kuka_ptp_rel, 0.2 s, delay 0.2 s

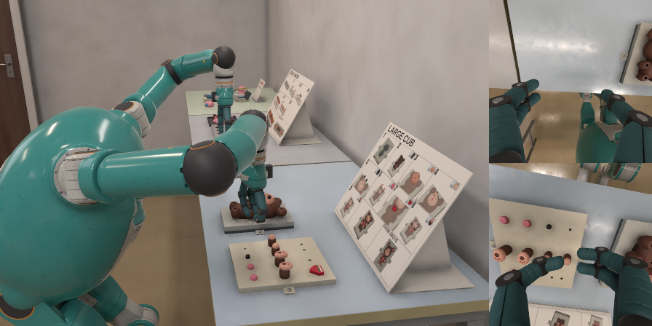R joints 123 69 -76 119 104 -88 -29, 443 -136 91, 1 1 -100, -29 96 1, 17, tips 0 -17 129, 12 17 130, -12 16 131. L joints 132 100 -72 124 -62 101 -28, 386 293 194, 0 0 -100, 9 -100 0, 94, tips 0 56 146, 12 -55 147, -12 -55 147. Torso joints 348. Base. Camera 371 -1196 596, 4 95 -32, 100 -5 -2

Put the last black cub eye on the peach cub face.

R: PTP_REL {A1 -2.65, A2 2.20, A3 -0.21, A4 2.28, A5 -2.18, A6 1.40, A7 -5.84}
R: GRIP(17.1)
L: PTP_REL {A1 -0.03, A2 0.02, A3 -0.02, A4 -0.04, A5 -0.03, A6 -0.02, A7 -0.08}
L: GRIP(94.5)
